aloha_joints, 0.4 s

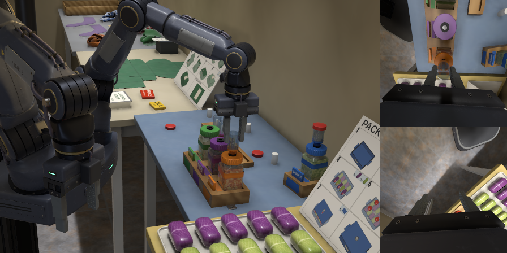R joints 37 7 2 86 -17 75 -19, 353 -503 237, 0 0 -100, 24 97 0, 76. L joints -44 52 -39 67 11 75 -50, 548 36 187, 0 0 -100, 88 47 0, 31. Torso joints 503. Base. Camera 727 -1217 742, -22 90 -39, 97 25 3
[-0.760, 0.903, -0.676, 1.164, 0.184, 1.305, -0.868, 0.28, 0.638, 0.129, 0.030, 1.502, -0.298, 1.314, -0.324, 0.69, 0.503, 0.000, 0.000, 0.000]

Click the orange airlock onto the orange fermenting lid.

[-0.748, 0.921, -0.665, 1.183, 0.189, 1.266, -0.872, 0.18, 0.637, 0.134, 0.031, 1.497, -0.299, 1.316, -0.321, 0.69, 0.502, 0.000, 0.000, 0.000]
